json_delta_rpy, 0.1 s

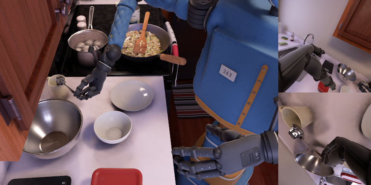R 490 -483 134, 100 5 0, 0 1 -100, 0, tips 17 40 123, 24 53 124, 6 52 124, -14 43 56. L 529 75 406, 2 -87 -49, -100 2 -9, 96, tips 17 13 122, 29 -106 124, 6 -107 125, -18 -107 121. Camera 864 223 909, -51 -49 -71, -70 72 0

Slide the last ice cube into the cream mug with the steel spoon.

{"right": {"position": {"x": 1.8, "y": -1.1, "z": 4.2}, "rotation": {"roll": 1.8, "pitch": -0.5, "yaw": -1.0}}}
